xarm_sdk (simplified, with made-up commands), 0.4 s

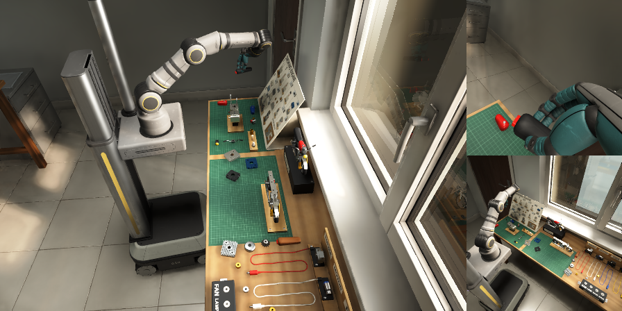R 491 202 249, -31 -4 -95, -14 99 0, 19, tips 13 23 104, 20 54 105, 6 55 105. Base. Camera 231 -1182 998, 10 72 -68, 98 -18 -5
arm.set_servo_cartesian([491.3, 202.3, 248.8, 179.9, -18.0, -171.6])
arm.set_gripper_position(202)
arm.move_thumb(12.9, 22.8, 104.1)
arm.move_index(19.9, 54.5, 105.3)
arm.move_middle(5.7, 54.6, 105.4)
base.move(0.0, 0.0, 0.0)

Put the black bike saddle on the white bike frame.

arm.set_servo_cartesian([491.3, 202.3, 248.8, 179.9, -17.9, -171.6])
arm.set_gripper_position(49)
arm.move_thumb(14.1, 40.2, 98.9)
arm.move_index(18.8, 46.4, 103.1)
arm.move_middle(5.1, 45.3, 101.9)
base.move(-16.6, -108.7, 0.1)
